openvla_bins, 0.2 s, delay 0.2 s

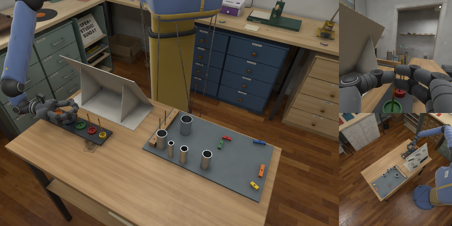R -419 -3 1054, 99 10 -10, -14 68 -72, 0, tips 0 -11 159, 15 8 160, -15 8 160. Base. Camera 853, 3 -72 -70

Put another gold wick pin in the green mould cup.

128 126 126 128 128 128 0 128 128 128 128 128 128 128 128 128 128 128 128
